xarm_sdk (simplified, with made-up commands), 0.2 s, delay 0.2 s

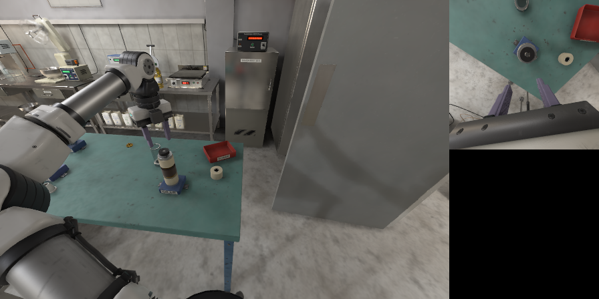R 743 139 294, -1 0 -100, 57 -82 0, 52. Base. Camera 256 -13 593, 79 -12 -60, -14 -99 0
arm.set_servo_cartesian([742.7, 139.4, 293.9, -179.8, 0.3, 34.7])
arm.set_gripper_position(399)
base.move(0.0, 0.0, 0.0)

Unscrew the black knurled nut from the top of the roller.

arm.set_servo_cartesian([748.0, 135.7, 278.9, -180.0, 0.1, 34.1])
base.move(-0.2, 0.1, 0.0)
